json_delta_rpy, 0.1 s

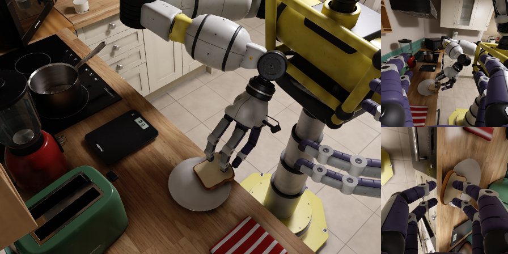R 467 34 37, 53 13 -84, 82 20 54, 46, tips 29 -36 234, 29 36 234, -29 37 234, -29 -36 234. L 404 316 430, 16 -98 -7, -98 -17 6, 202, tips 29 117 235, 29 -117 234, -29 -117 234, -29 117 234. Camera 915 554 949, -35 -57 -75, -85 52 0

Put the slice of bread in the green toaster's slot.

{"right": {"position": {"x": -0.3, "y": 0.3, "z": -2.1}, "rotation": {"roll": -0.4, "pitch": 1.7, "yaw": 0.1}, "grip": 0.20, "thumb": {"thumb_x": 0.0, "thumb_y": 4.4, "thumb_z": -0.7}, "index": {"index_x": 0.0, "index_y": -4.5, "index_z": -1.5}, "middle": {"middle_x": 0.0, "middle_y": -5.3, "middle_z": -0.5}, "ring": {"ring_x": 0.0, "ring_y": 4.8, "ring_z": -1.5}}}
